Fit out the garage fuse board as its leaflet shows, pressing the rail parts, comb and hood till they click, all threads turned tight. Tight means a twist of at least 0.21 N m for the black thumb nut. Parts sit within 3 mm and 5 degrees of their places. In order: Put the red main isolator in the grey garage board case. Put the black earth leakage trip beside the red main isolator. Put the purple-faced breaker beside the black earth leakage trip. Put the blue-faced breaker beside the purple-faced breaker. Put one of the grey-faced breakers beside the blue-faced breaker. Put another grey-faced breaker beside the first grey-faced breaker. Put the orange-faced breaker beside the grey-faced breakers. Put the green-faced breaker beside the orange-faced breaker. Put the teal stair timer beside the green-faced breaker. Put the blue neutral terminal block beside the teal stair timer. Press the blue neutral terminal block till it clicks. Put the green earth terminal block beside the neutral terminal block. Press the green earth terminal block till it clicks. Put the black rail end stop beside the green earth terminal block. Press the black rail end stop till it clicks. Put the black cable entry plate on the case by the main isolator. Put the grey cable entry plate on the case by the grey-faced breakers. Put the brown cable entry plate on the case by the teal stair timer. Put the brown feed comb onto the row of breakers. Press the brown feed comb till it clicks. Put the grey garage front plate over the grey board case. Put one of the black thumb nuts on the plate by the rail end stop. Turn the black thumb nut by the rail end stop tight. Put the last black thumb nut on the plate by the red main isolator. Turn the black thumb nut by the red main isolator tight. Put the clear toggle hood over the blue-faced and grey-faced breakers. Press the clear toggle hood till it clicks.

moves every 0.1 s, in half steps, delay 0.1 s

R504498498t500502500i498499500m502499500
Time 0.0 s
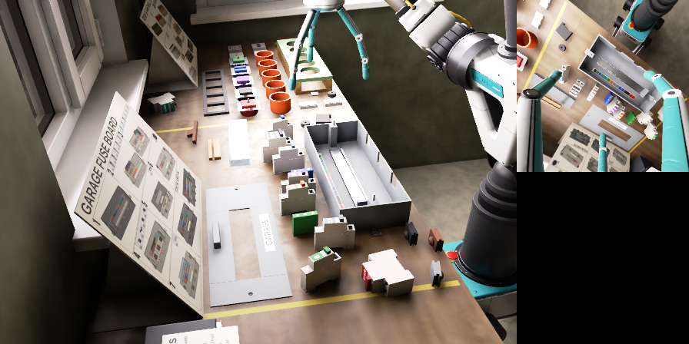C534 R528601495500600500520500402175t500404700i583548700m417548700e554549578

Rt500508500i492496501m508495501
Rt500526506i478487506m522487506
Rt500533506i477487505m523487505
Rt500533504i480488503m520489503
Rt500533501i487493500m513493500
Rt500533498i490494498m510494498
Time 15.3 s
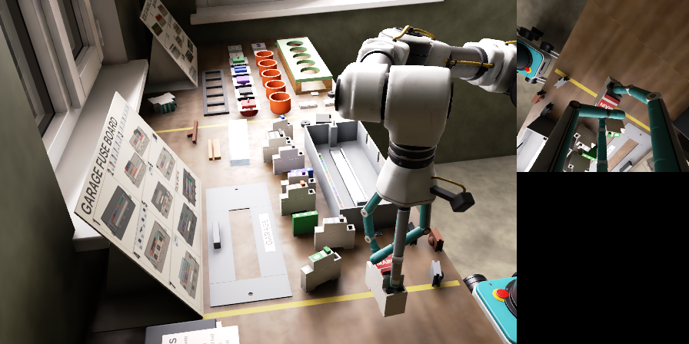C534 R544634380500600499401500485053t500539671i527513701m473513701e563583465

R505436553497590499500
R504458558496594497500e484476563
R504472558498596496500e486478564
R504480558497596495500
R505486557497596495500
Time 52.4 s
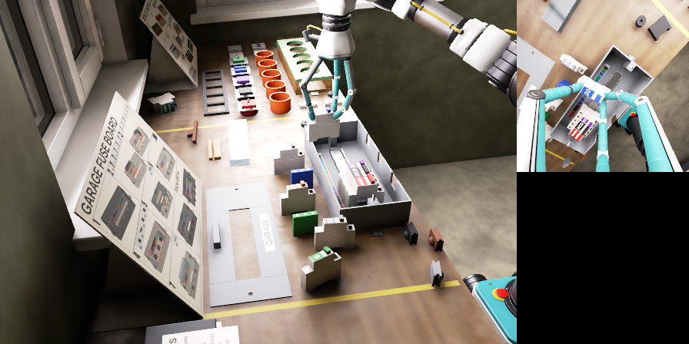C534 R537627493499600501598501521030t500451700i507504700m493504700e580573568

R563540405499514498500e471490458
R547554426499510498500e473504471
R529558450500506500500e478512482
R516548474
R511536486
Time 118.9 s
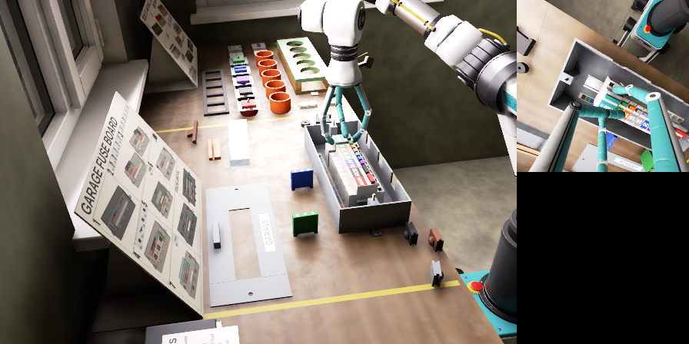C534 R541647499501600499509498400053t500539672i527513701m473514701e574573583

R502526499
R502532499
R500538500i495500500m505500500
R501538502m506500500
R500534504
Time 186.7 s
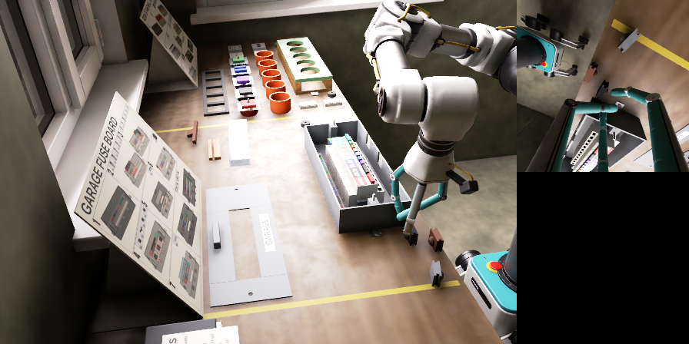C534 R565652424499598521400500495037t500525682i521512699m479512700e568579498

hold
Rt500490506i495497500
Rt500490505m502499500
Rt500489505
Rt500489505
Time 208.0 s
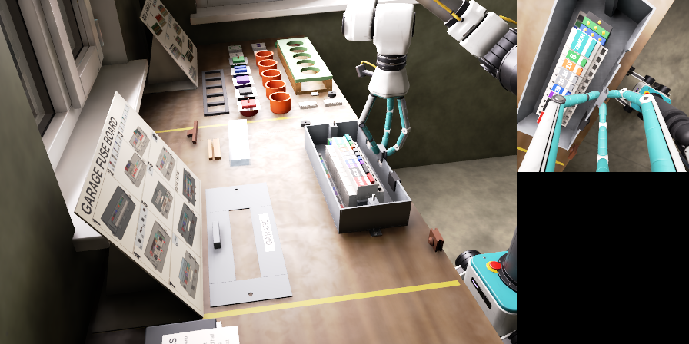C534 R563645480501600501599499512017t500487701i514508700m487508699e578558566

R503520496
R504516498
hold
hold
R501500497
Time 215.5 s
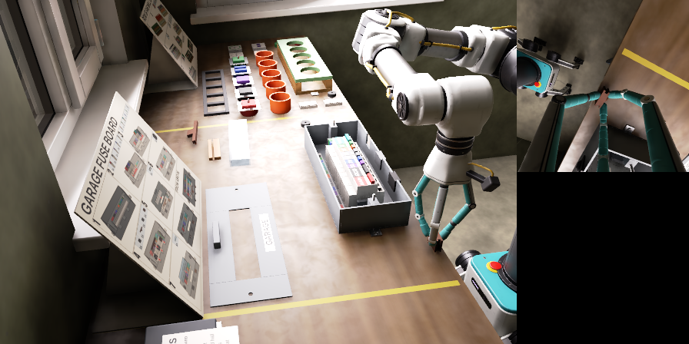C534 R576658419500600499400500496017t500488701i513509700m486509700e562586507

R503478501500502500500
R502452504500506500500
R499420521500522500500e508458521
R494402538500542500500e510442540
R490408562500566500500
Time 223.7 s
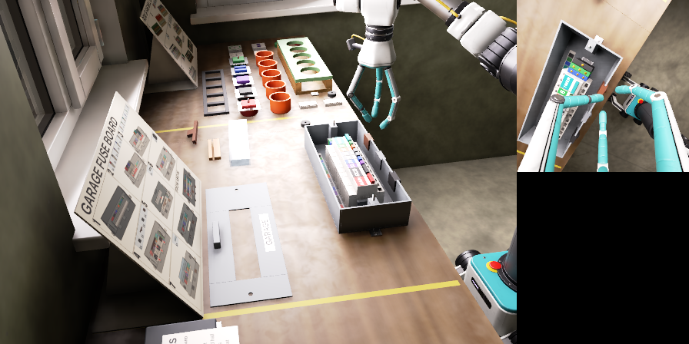C534 R560637503499600499599501511036t500498693i530518700m469518700e588564588

Rt500511495
R502498499t500510495
Rt500510495
Rt500510495
Rt500510494
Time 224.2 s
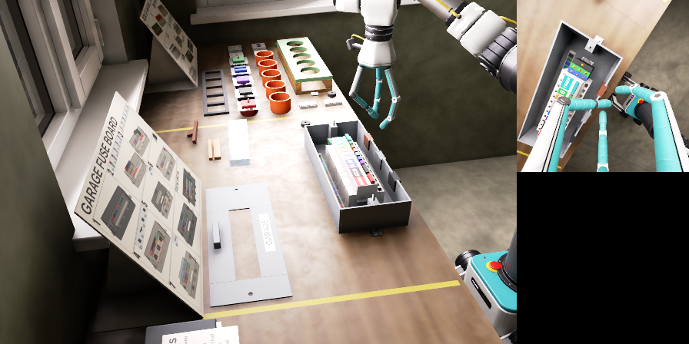C534 R560637503499600499599501511044t500514686i530518700m469518700e588564588

Rt500510494 B501500500
Rt500509494 B506497500
Rt500508495 B516492500
Rt500508495 B528487500
Rt500507496 B539482499
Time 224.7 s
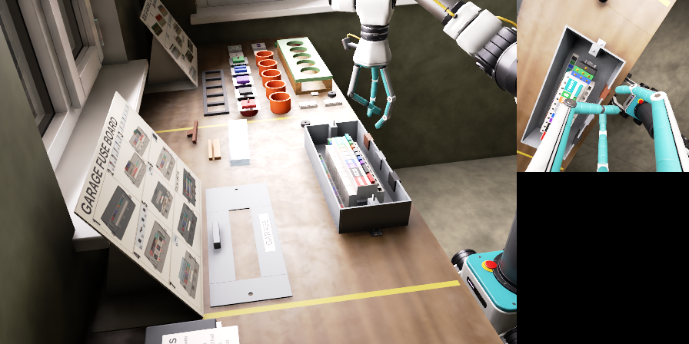C534 R555636504499600499599501511054t500529677i530518700m469518700e585564590

Rt500507496 B548478499
Rt500506497 B553475500
B556474500
B557474499
B555475499
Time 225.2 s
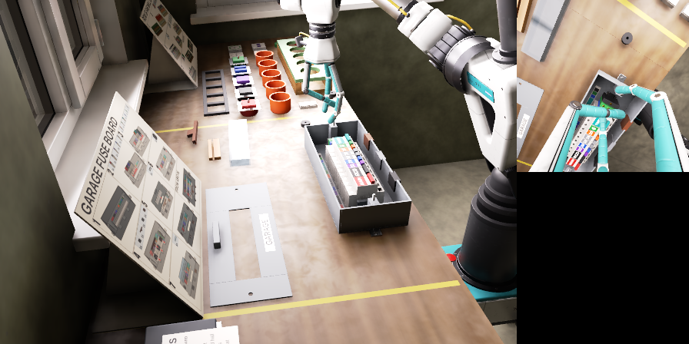C534 R526637515499600499599501510061t500539672i530518700m469518700e558564599

B550477500
B543481500
B534485500
B523490500
B511495500
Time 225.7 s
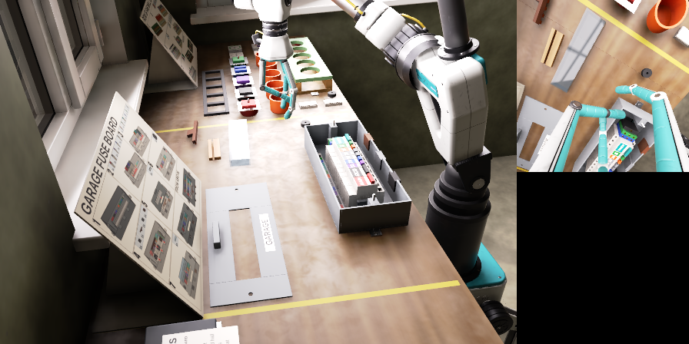C534 R502637523500600499599501510061t500539672i530518700m469518700e531564607

hold
hold
hold
hold
hold
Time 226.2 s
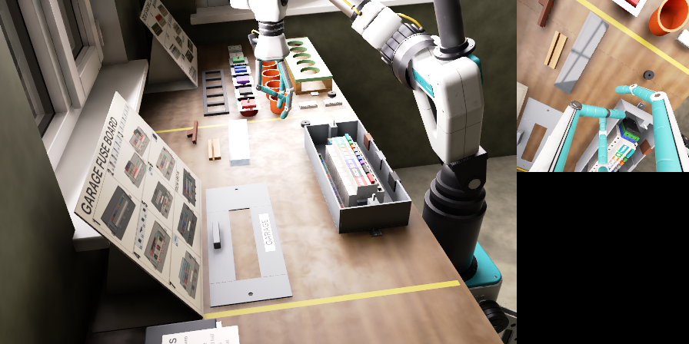C534 R500637523499600499599501510061t500539672i530518700m469518700e528564608

hold
hold
hold
R493498503500486500500
R481498507500468500500
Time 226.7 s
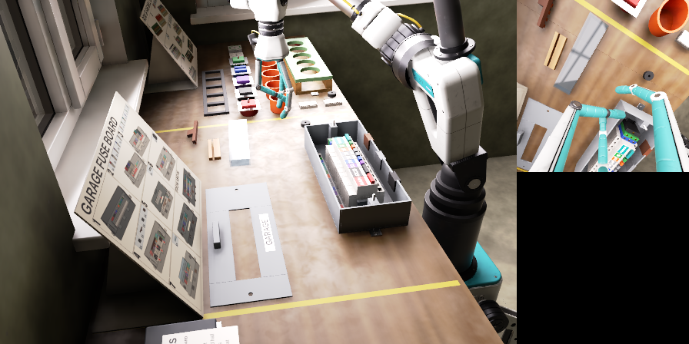C534 R500637523499600499599501511061t500539672i530518700m469518700e529564609

R464500513500444500500
R453502518503424501500
R443502521501412502500e485530505
R442502523501408502500
R442500521501406502500
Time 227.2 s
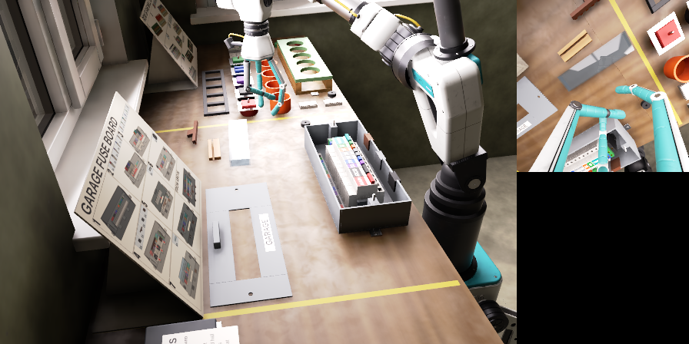C534 R491637527500600499582501557061t500539672i530518700m469518700e526569609

R442500521501406502500
R442502521501406502500e485528501
R442502523501406502500e485524496
R442500523501406502500e483524493
R442500521501406502500e483522493
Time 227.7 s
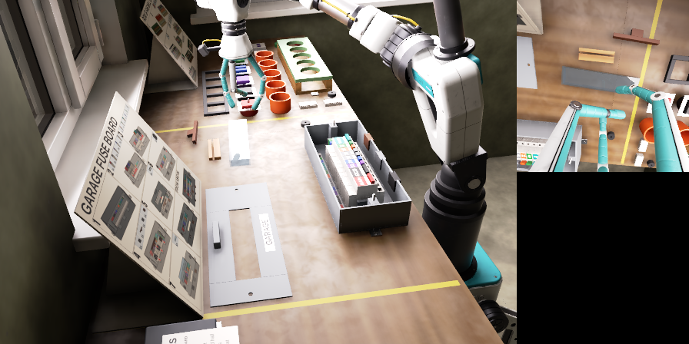C534 R477638533500600499523501597061t500539672i530518700m469518700e522575609

R442500521501408502500e482522491
R442502523501408502500e481520489
R442502523501406502500e481520487
R440502522500406500500e481516485
R440500522500406500500e481520485
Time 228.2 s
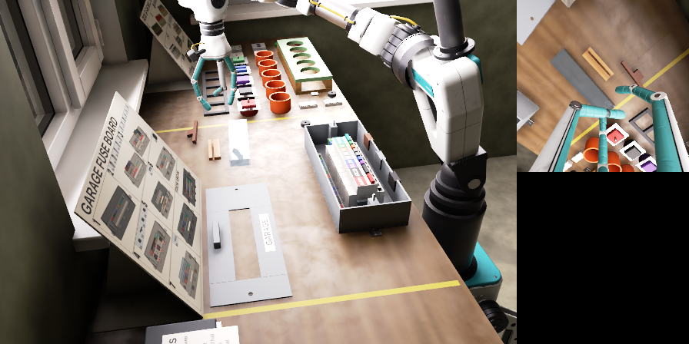C534 R463639538501600499453501588061t500539672i530518700m469518700e519579607

R442502523501406502500e481520485
R442506523501406502500e480518481
R442516523501406502500
R442530521500408500500
R447544519500414500500
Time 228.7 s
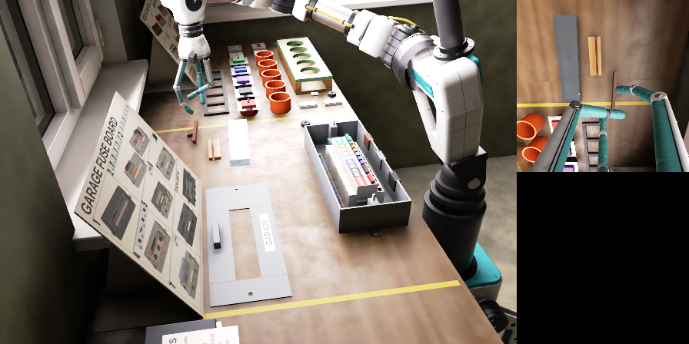C534 R448642544501600500404501529061t500539672i530518700m469518700e514583602

R461554516501434502500
R474558510501454502500
R487548504501474502500
R496534500
R500520500
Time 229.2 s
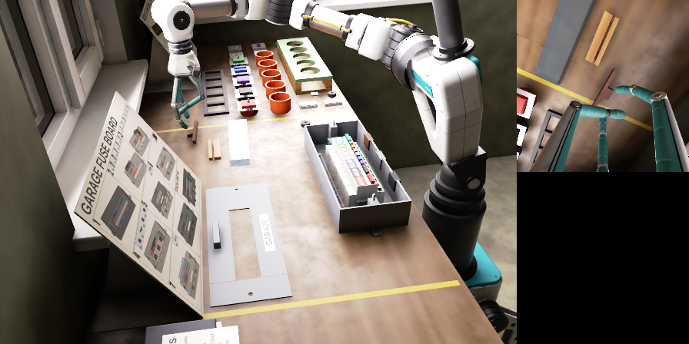C534 R442654546501600500400501495061t500539672i530518700m469518700e511590601

R502510499
hold
R504498498500500500500
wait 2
R502498499
R502500499
R504512498500498500500
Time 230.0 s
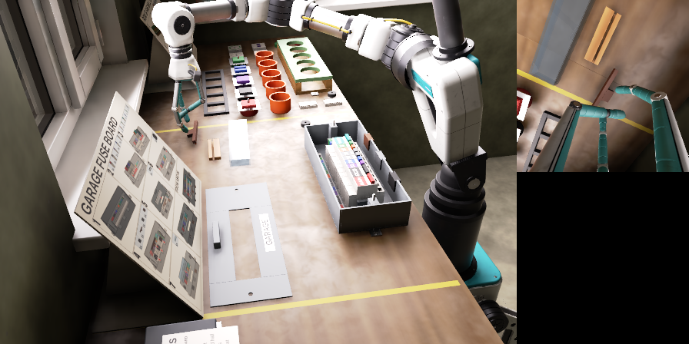C534 R442655546501600500400501494061t500539672i530518700m469518700e511590602

R507524497
R507530497
R504528498
R501516497
hold
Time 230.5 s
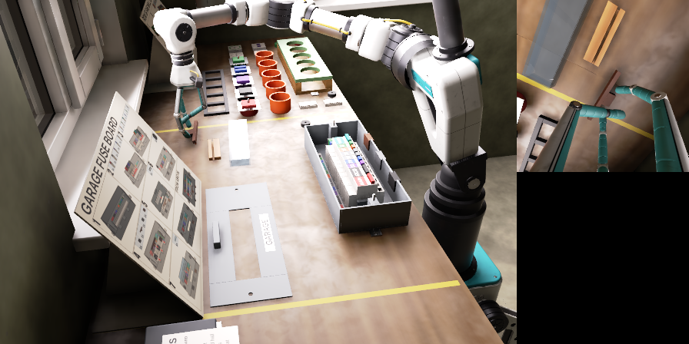C534 R442660546501600500400501494061t500539672i530518700m469518700e511593602

hold
hold
R504498498t500500499i494496500m506496500
Ri495497501m505497501
Ri495497501m505497501
Ri495497500m505497500
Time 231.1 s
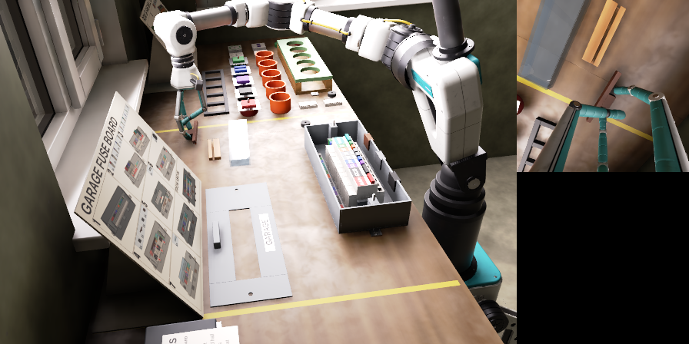C534 R442662546501600500400501494054t500539671i526515701m474515700e511593602

Ri494496499m506497499
Ri493496499m506496499
Ri494496500m506497500
Ri494497500m505497500
Ri493497499m506498500
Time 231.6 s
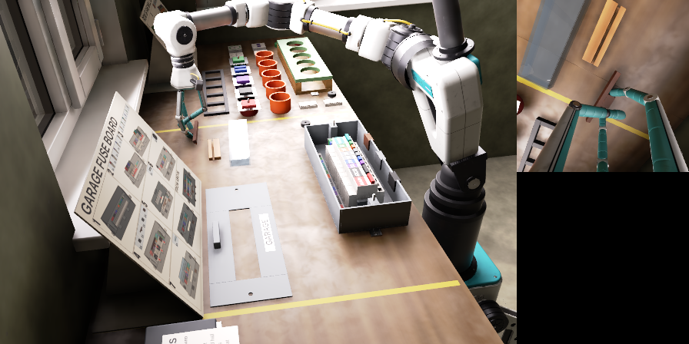C534 R442662546501600500400501494044t500539671i519510701m480511700e511593602

Ri493498498m508498499
Rm508499499
Ri493499499
hold
R502494499
R504476498
R505454496500502500500e501480493
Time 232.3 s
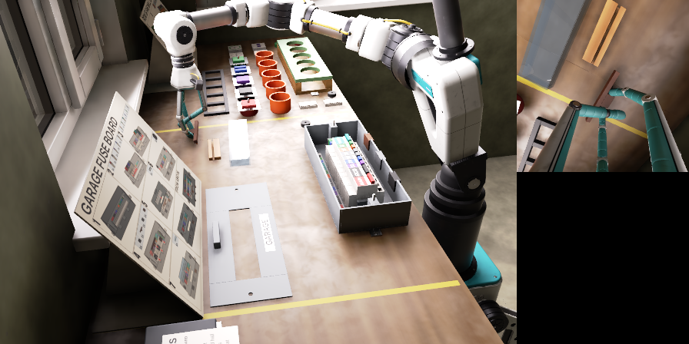C534 R442661546501600500400501494043t500539671i519510701m480510701e511593602

R516420488500512500500e505464491
R533398480500524500500e506454490
R556400464501544497500
R577416452502560495500
R593444440504574494500
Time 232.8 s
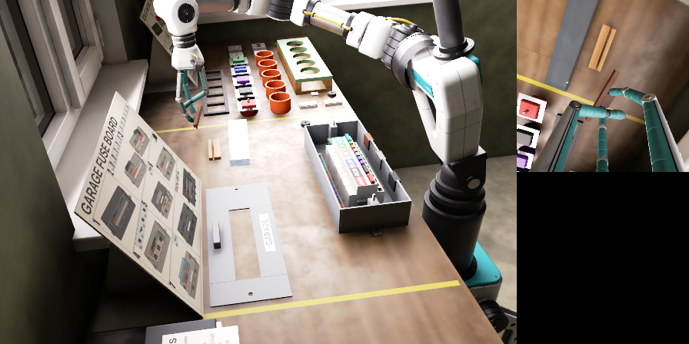C534 R449644542502600500401502512043t500539671i519510701m480510701e513583601

R604464435505582493500
R608480430505586493500e507476497
R610492429505588493500
R610496429505588493500
R610498429507590492500
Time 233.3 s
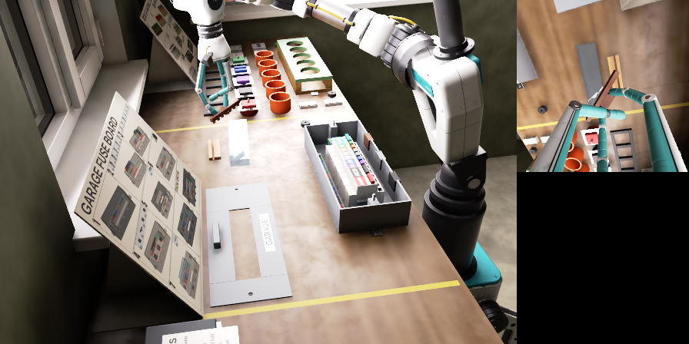C534 R472638528507600501427504568043t500539671i519510701m480510701e515577601

R610498429507590492500e501474484
R610498429510590493500
R610498429510588493500
R610498429512588492500
R610498429513588494500e501460462
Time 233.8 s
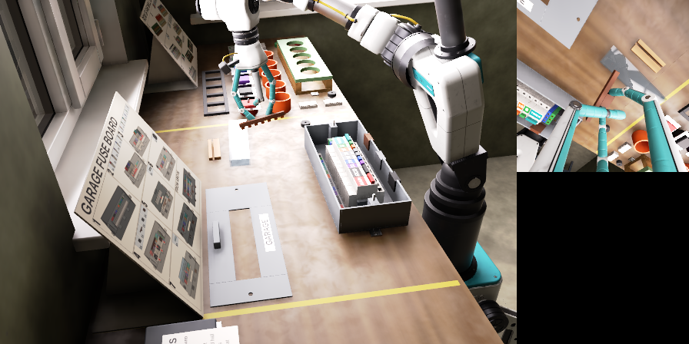C534 R497638512512599502487500599043t500539671i519510701m480510701e515570595

R610496429513590494500e507452459
R613498430513590496500e510448451
R610498429514588493500e509450449
R611498431516588492500e513446438
R610498429517588494500
